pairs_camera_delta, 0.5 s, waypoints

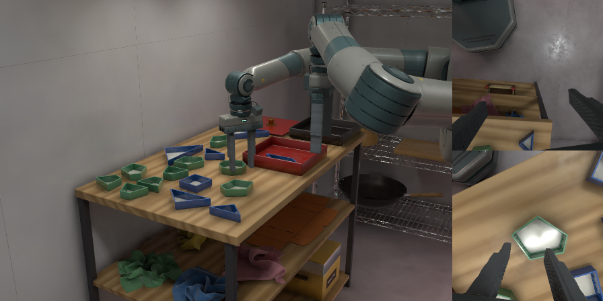R 49 47 1565, 3 95 32, -91 16 -39, 53. L 230 -27 1208, 1 95 32, -34 31 -89, 128. Base. Camera 637, -1 -95 -33

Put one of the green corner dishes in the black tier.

R: position x=-18 y=+8 z=-19 rotation rx=+0.0 ry=+1.3 rz=+1.0 grip=+1 | L: position x=+0 y=+0 z=+0 | base forward=+0 left=+0 turn_left=+0.0
